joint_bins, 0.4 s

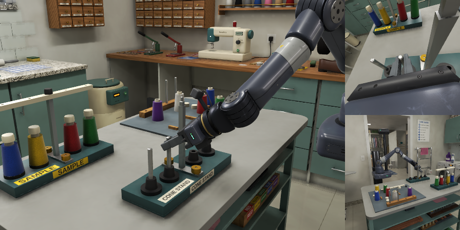R joints -69 63 62 -76 46 109, 452 572 935, 82 18 -54, 22 -98 0, 10. Torso joints 522. Base. Camera -32 1207 1274, 56 -77 -31, -81 -59 -1

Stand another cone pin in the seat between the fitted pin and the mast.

128 130 128 126 128 130 1 128 128 128 128
